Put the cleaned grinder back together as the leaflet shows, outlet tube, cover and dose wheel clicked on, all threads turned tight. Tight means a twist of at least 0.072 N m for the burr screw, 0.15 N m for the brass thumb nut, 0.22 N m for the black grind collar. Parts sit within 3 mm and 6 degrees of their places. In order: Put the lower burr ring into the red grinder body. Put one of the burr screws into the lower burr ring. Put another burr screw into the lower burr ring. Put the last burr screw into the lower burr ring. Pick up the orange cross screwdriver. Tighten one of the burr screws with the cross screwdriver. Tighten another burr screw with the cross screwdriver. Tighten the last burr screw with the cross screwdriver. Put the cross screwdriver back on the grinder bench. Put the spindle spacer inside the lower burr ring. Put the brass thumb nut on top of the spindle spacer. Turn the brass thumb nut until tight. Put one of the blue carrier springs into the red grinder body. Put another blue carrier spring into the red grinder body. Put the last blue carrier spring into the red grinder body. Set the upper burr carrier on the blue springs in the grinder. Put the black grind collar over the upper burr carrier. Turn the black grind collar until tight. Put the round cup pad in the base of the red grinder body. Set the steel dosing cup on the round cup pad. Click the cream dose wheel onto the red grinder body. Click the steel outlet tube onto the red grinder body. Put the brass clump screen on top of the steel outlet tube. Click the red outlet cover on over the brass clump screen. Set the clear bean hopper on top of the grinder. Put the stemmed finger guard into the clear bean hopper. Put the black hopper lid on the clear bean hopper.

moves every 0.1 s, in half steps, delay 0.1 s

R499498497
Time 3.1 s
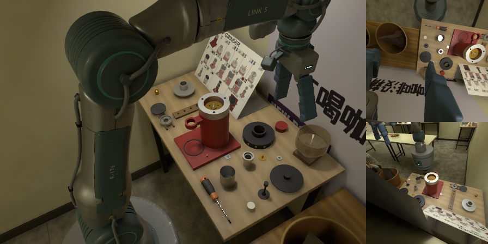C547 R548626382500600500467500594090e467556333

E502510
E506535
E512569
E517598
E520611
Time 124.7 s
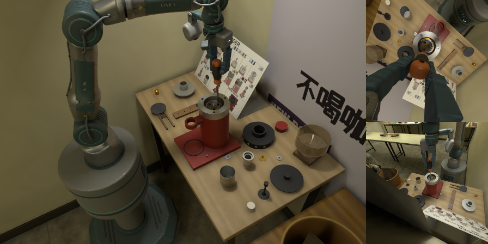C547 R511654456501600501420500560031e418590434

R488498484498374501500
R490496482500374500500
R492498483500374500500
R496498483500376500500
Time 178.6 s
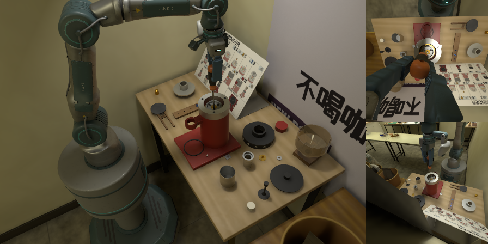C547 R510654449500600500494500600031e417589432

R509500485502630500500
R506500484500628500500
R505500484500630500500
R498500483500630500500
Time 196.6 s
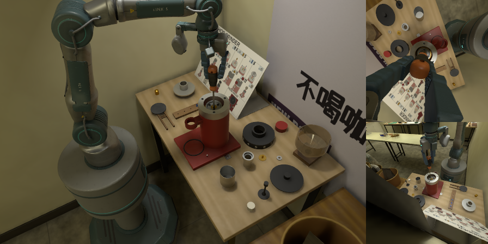C547 R506655448499600499407500537031e413588432

R515500506502626499500
R515500502502626499500
R516500499501626498500
R515500496501626498500
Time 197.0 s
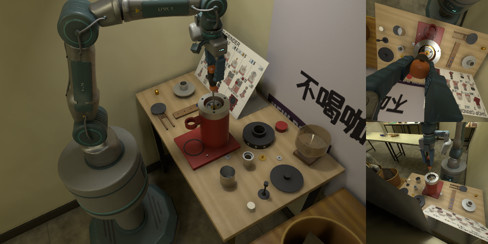C547 R509655449499600500480500598031e417589432

R514500491500626498500
R512500488500626498500
R508500484502624500500
R505500482500624500500
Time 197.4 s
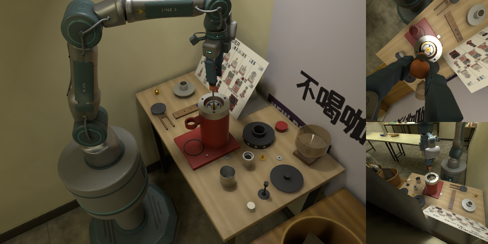C547 R512655448500600501553500585031e419590432

R501500482500626500500
R497500482500626500500
R491500482500626500500
R489500485500626500500
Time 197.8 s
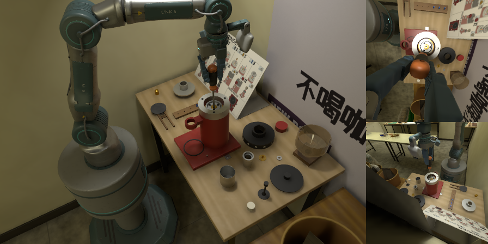C547 R513655444501600502599499514031e418590431

R486500488498626502500
R484500489500626502500
R484500494501600502500
R489500498500554500500
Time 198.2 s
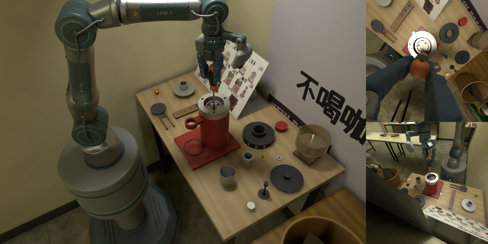C547 R510655441502600501570499429031e415589430

R494500500
hold
hold
R497492500
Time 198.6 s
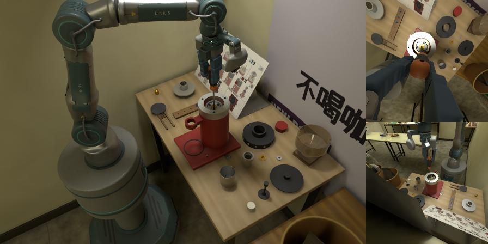C547 R510655441502600500565499424031e414589430

R499484502499490502500
R505482504499450502500
R509490508500406500500
R512496510500380500500
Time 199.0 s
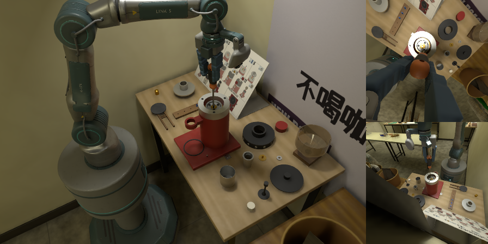C547 R510653442501600500580499439031e415589430

R510498513500376500500
R506496517500376500500
R502498518502376498500
R498498518502374498500
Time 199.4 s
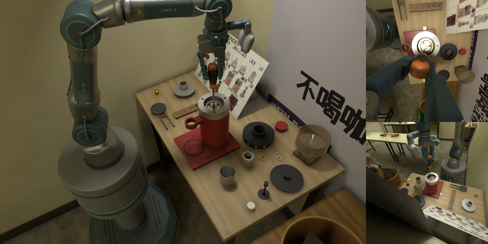C547 R513653445501600501595499531031e418590431

R494498517500374500500
R490498517500374500500
R488498516500376500500
R484496511500376500500
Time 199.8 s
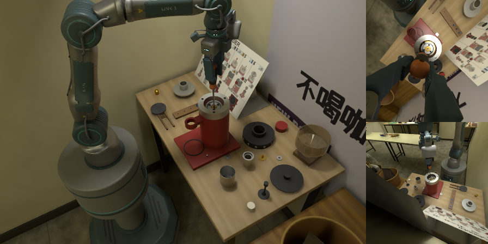C547 R512653448500600501547499588031e418590432

R482496509500374500500
R481498505500374500500
R480498503500374500500
R480498499500374500500
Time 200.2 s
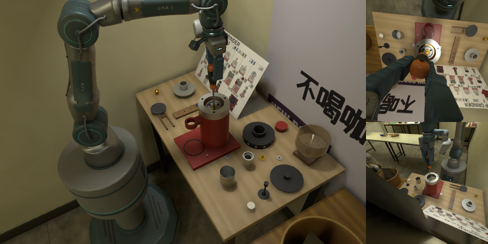C547 R509653449500600501463499593031e416589432

R480498494500374500500
R482498490500374500500
R485498486499374498500
R486496484499376498500
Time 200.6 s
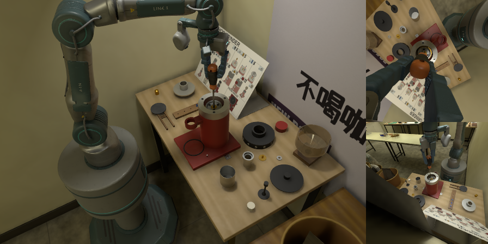C547 R505654448499600500405499531031e413588431

R490496484498376498500
R496498482498374500500
R500498484498382500500
R499498488500422500500
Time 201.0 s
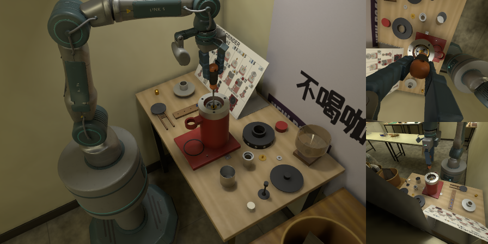C547 R504653444500600499420499440031e411588431

hold
R497498500499494499500
hold
R497496500
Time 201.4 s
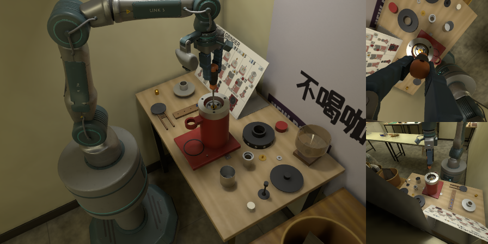C547 R504654444500600499430499429031e411588431

R499496499
R500498497501500499500
R500502497
R497508497
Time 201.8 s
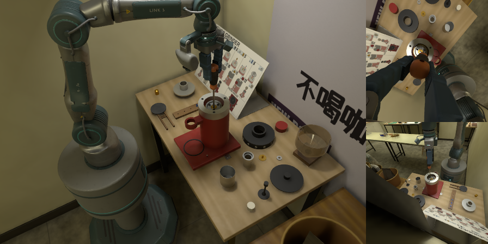C547 R505654444501600499430500429031e411588430

R497508503500526500500
R496506510500572500500
R497502519500608500500
R500500519500624500500
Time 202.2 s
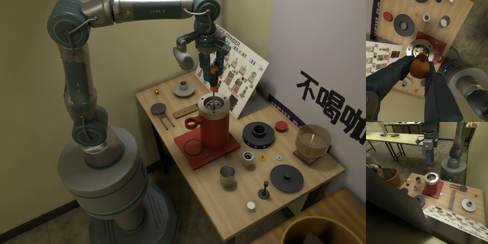C547 R504655445500600499412500453031e411588431

R505500519502626501500
R508500515502626500500
R511500513502626498500
R513500511501626498500
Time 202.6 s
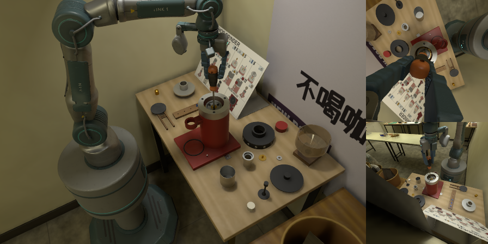C547 R506655449499600499412500547031e414588432

R515500508502626499500
R517500504502626499500
R516500499501626498500
R513500495502626496500
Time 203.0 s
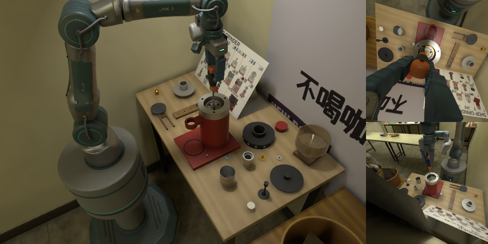C547 R509655449498600500469500595031e417589432

R514500491500626498500
R512500488500626498500
R509500486500626500500
R505500482499626498500
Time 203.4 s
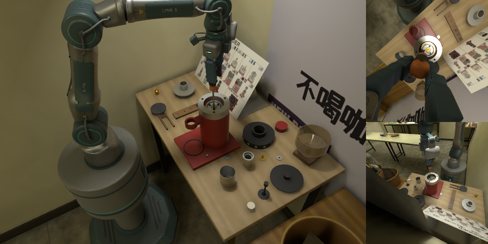C547 R512655448499600501553499585031e419590432

R501500482499626498500
R497500482500626500500
R494500481500626500500
R488500483500626500500
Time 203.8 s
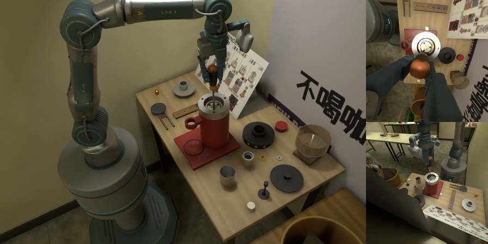C547 R513655444501600502599499514031e418590431

R484500486498624502500
R482500489498624502500
R484500494499600503500
R490500497500554503500
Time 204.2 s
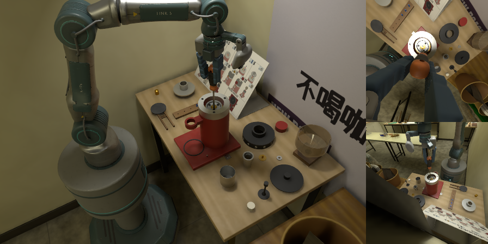C547 R510655441502600501575499434031e415589430

hold
R497500500
hold
hold
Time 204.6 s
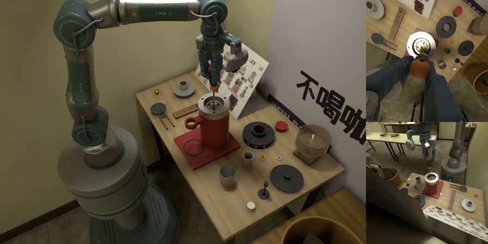C547 R510655441501600501565499424031e415589430

R496492502
R497484500499492502500
R503482503499450502500
R509490508500406500500
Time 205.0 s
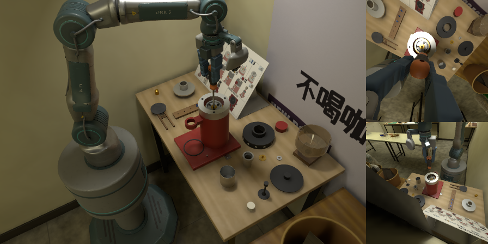C547 R510654441501600500568499427031e415589430

R514496512500380500500
R511498514502376499500
R505496515501376497500
R502496518502376498500
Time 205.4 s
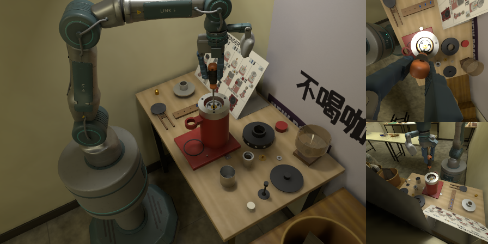C547 R512653443500600501600500499031e418590431

R498496518500374498500
R494498519500374500500
R490500517500374500500
R488498516500374500500
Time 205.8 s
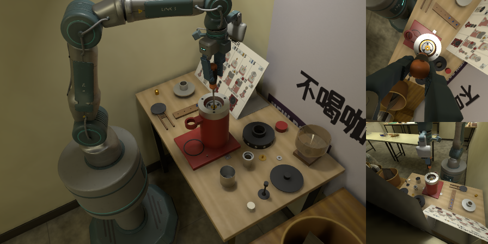C547 R512653447500600501565499576031e418590432

R485498513500374500500
R482498509500376500500
R481498505500376500500
R480496501500374500500
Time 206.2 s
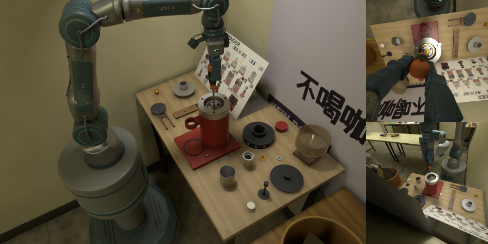C547 R510654449500600501484499599031e417589432

R478496496500374500500
R479498493500374500500
R482498490498374499500
R486498488499374498500
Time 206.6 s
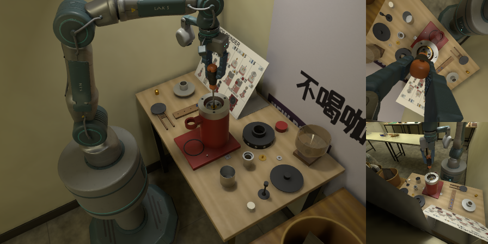C547 R506654448499600500409499541031e413588431

R489496485499376498500
R490498484498376500500
R494498482498374500500
R498498483498382500500
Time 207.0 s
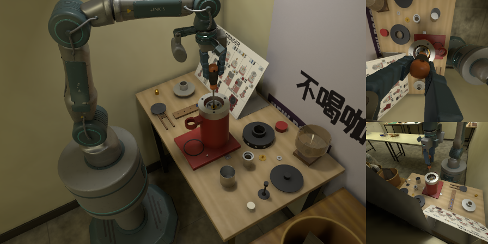C547 R504654446500600499406499467031e411588431

R499498488500422500500
hold
R499496499499494499500
hold
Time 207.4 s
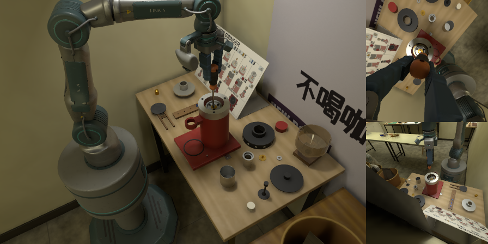C547 R504654444500600499430499429031e411588431

hold
R500498500501500499500
R501500499
R500506500
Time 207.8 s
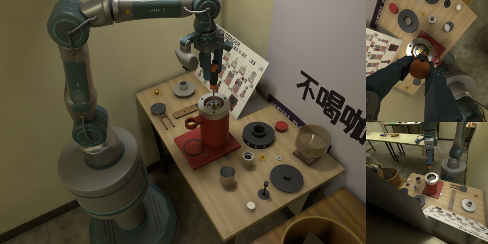C547 R505654444501600499430500429031e411588431

R499510501500508500500
R496508507500548500500
R497504514500592500500
R498500519501620498500
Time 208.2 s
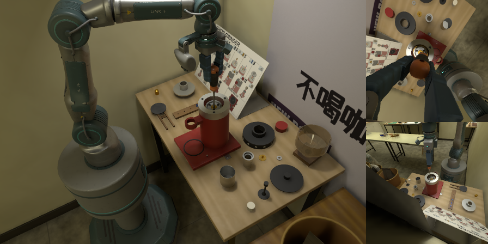C547 R505655445500600499412499453031e411588431

R501500519503626499500
R506500516502626499500
R509500514502626498500
R512500512502626500500
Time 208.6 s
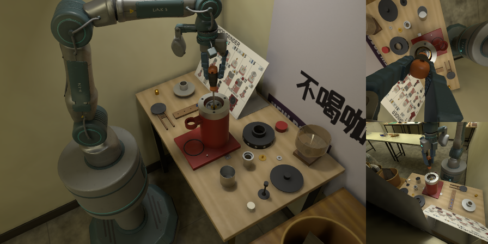C547 R505655448499600499404499527031e413588431

R515500509503626497500
R515500504503626498500
R516500501501626499500
R515500497501626498500
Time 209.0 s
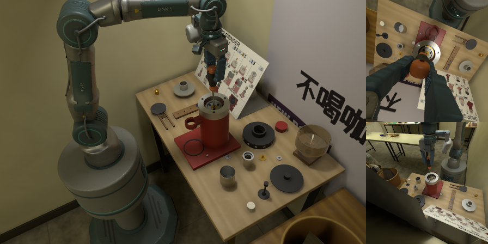C547 R508655449499600500459499591031e416589432

R514500494501626498500
R513500489500626498500
R510500487500626498500
R507500483499626498500
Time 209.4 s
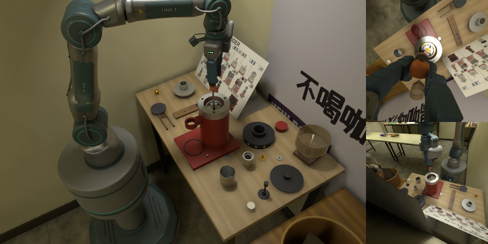C547 R512655448499600501543500590031e418590432

R503500482499626498500
R499500482500626500500
R496500481500626500500
R490500481500626500500
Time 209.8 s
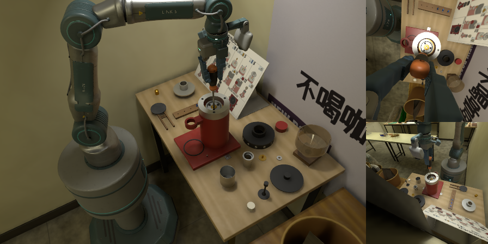C547 R513655444501600501599499514031e418590431

R486500484500626500500
R483500487498626502500
R482500491499618503500
R488500495499576503500
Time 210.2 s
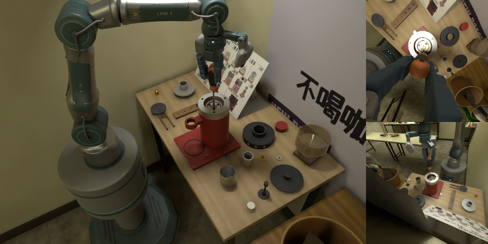C547 R511655442502600501581499442031e416589430

R493500498499532501500
hold
hold
hold
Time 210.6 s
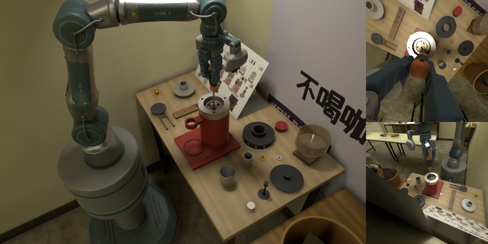C547 R510655441502600500565499424031e415589430

R496492499
R497484500499492502500
R503482503499450502500
R509490508500406500500
R514496512500380500500
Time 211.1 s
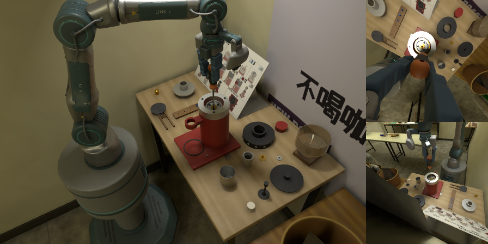C547 R510653441501600500580499439031e416589430

R511496514500376500500
R506496517500374500500
R502498518502374498500
R498498518502376498500
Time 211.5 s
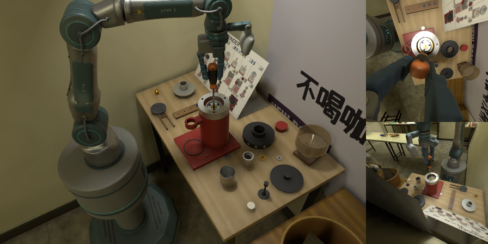C547 R513653444500600500599500510031e418590431

R494498517500376500500
R490498517500374500500
R488498516500374500500
R484498511500374500500
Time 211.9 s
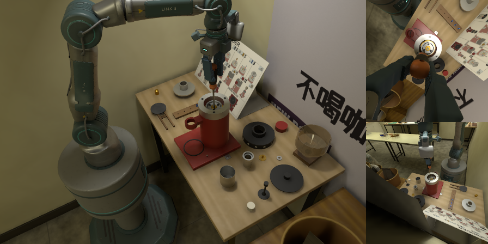C547 R512653447500600501556499583031e418590432

R482498509500376500500
R481498505500376500500
R480496503500374500500
R478496496500374500500
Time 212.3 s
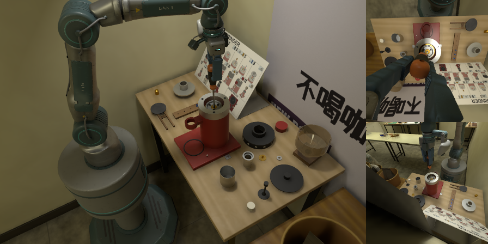C547 R509654449500600501463499593031e415589432

R480498494500374500500
R482498490500374500500
R486498488497374500500
R488496483497374499500
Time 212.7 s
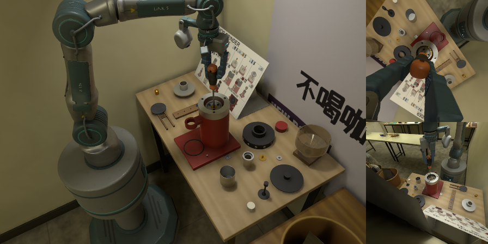C547 R506654449499600501409499541031e413588431

R490498484498374498500
R494498482500376500500
R498498483500384500500
R499498488500422500500
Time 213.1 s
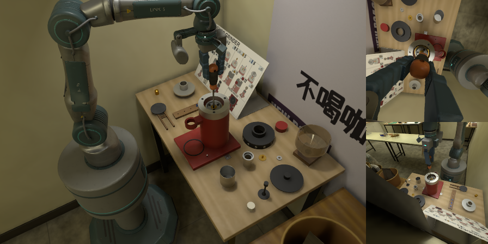C547 R504654445500600500415499448031e411588431

hold
R499496499499494499500
hold
hold
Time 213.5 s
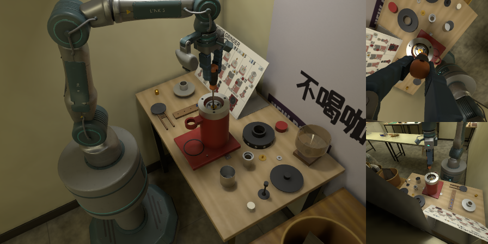C547 R504654444500600499430499429031e411588430

R499500499
hold
R499506499
R499508501501506499500
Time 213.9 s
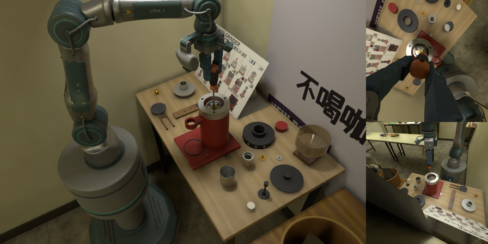C547 R505654443500600499430499429031e411588430

R497508506501544499500
R496502513500586500500
R498500519500612500500
R501500519502618501500
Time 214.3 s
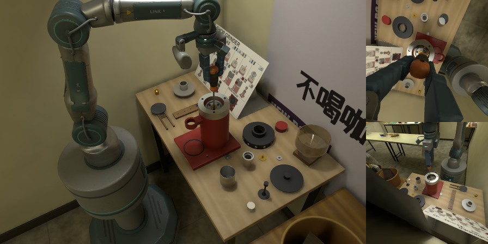C547 R504655445500600499408500460031e411588431

R505500516503618499500
R507500515504618498500
R509500513502618500500
R512500511502618499500
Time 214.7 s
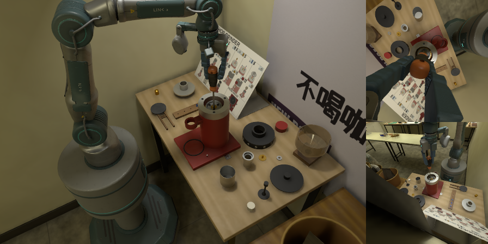C547 R506655448499600499408500540031e413588432

R513500506502616499500
R514500504501616499500
R516500499501618498500
R515500496501618498500
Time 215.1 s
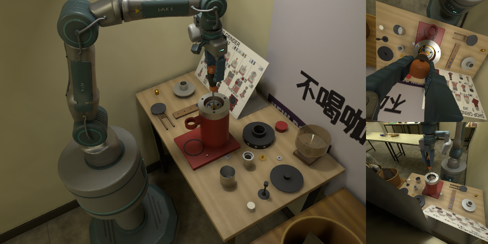C547 R509655449499600500476500597031e417589432

R512500493500618498500
R510500488500618498500
R510500486502618498500
R507500484502610499500
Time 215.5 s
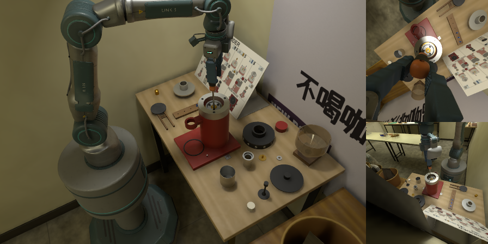C547 R512655448500600501545499589031e418590432

R503500491500572500500
R500500497499530499500
hold
hold
